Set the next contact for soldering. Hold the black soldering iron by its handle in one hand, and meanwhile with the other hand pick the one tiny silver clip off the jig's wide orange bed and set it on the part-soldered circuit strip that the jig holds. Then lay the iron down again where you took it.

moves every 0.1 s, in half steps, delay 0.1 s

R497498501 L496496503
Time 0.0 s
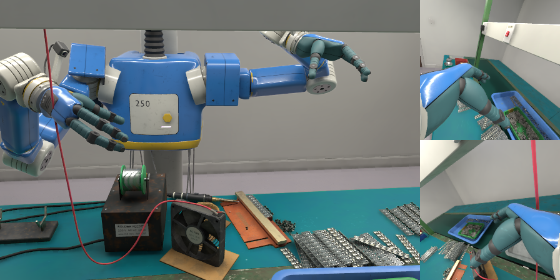C520 R459550395585548521525499403096t515488623i521606624m504606625e383589457 L570531439502553416400504500096t515512623i521394624m504394625e591549533

B496500500
B485500500
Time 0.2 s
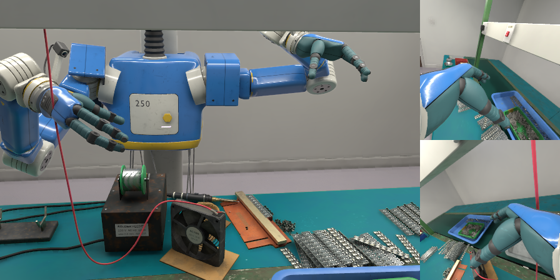C520 R459550395585548521525499403096t515488623i521606624m504606625e383589457 L570531439502554416400503500096t515512623i521394624m504394625e591549533

R497494505 B471500500
L499492513 B457500500
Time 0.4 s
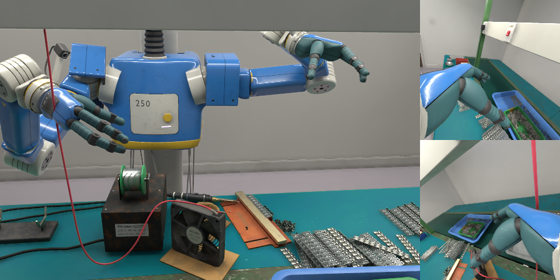C520 R459551397585548522525500403096t515488623i521606624m504606625e383589460 L570532441502554416400503500096t515512623i521394624m504394625e591549535

B447500500
B440500500
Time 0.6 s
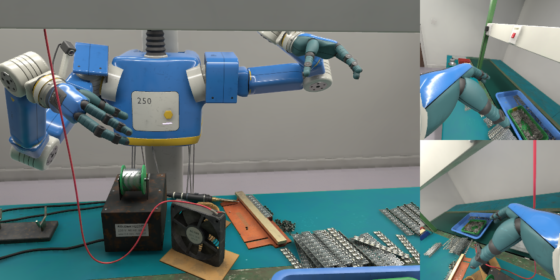C520 R459550408585548521525500403096t515488623i521606624m504606625e382589468 L569532452502554416400503500096t515512623i521394624m504394625e590549544

R498498504 B438500500
B440500500
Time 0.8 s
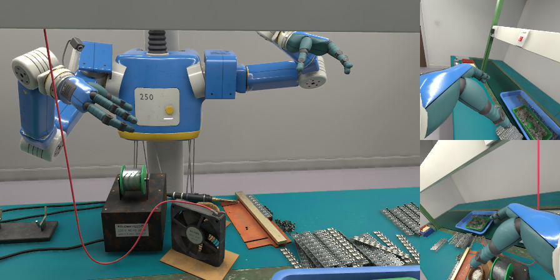C520 R458550424585548521525499403096t515488623i521606624m504606625e382589487 L569531469502553416400503500096t515512623i521394624m504394625e590549563

B446500500
B456500500
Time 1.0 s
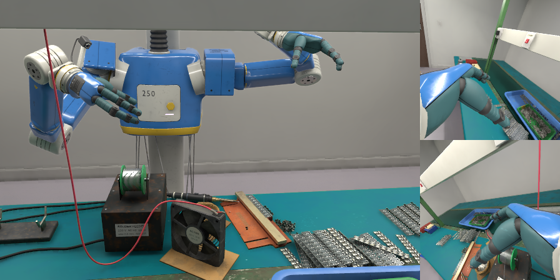C520 R458550437585548521525499403096t515488623i521606624m504606625e382589499 L569531481502553415400503500096t515512623i521394624m504394625e590549574

B468500500
B484500500
